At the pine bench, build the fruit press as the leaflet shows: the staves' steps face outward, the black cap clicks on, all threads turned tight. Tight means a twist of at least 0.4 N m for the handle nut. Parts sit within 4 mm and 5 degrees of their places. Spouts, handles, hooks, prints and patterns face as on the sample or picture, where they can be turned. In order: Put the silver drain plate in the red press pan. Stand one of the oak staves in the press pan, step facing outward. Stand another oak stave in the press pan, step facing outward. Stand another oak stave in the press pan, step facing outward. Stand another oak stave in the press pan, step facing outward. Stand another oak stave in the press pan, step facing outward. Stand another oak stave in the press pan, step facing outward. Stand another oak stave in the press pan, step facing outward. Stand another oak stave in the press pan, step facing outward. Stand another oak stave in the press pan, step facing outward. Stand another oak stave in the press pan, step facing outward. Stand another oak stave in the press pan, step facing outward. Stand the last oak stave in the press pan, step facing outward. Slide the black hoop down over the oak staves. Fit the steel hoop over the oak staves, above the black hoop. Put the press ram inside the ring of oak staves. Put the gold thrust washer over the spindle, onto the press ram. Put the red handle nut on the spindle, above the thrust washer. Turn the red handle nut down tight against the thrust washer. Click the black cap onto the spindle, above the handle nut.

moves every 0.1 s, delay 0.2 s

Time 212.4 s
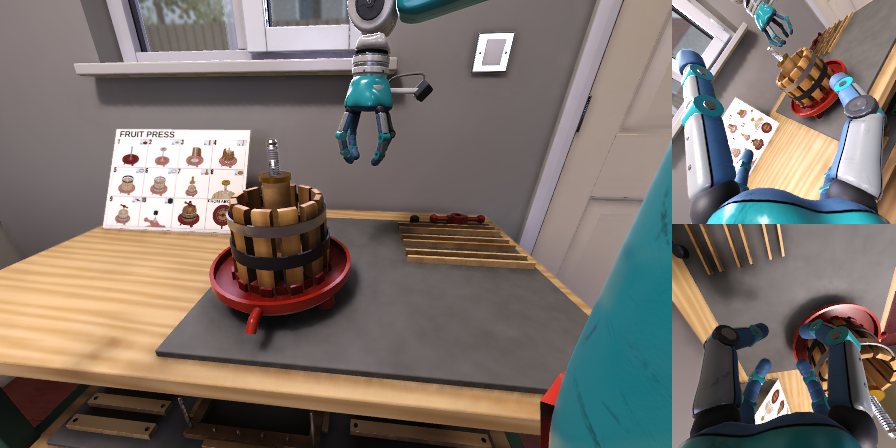C525 R517524370499600500412499452049t500469623i531500623m500531623r469500623e582455340 L431524289559513580579508440120t500567623i593500612m500434623r407500612e396526175 E454524

R553527530501494499500
R554527530500494500500e509505496
R554526530500494500500e504505499
R553525531501495500500
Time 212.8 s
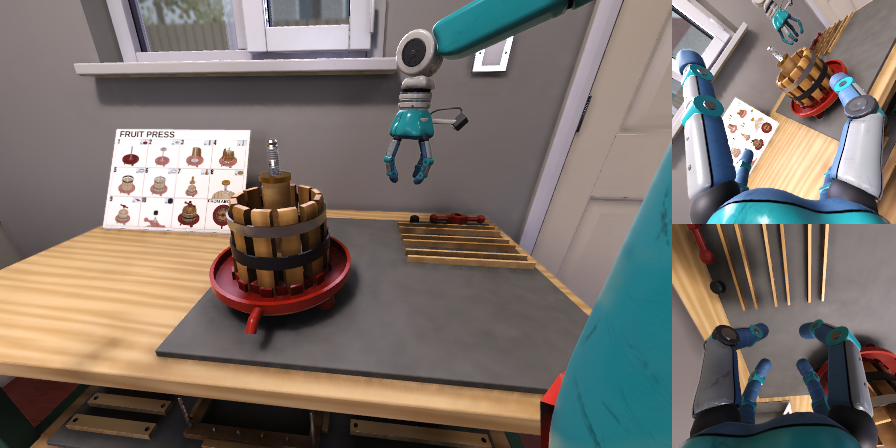C525 R541536384500600500417500445049t500469623i531500623m500531623r469500623e591458337 L431524289559513580579508440120t500567623i593500612m500434623r407500612e396526176 E454524

R553527530501495500500
R552527530501494500500
R550526529501494500500
R541525524501495500500
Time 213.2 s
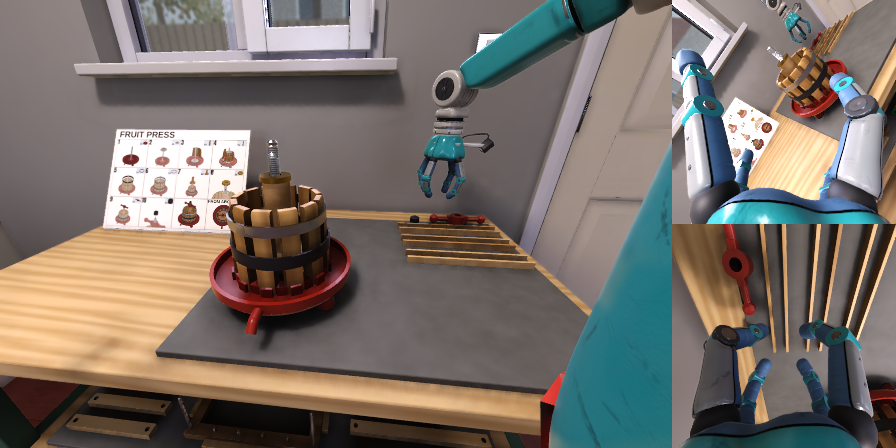C525 R565549397500600499421500438049t500469623i531500623m500531623r469500623e592463338 L431524289559513580579508440120t500567623i593500612m500434623r407500612e396526175 E454524

R529521516501496500500
R515512508
hold
hold
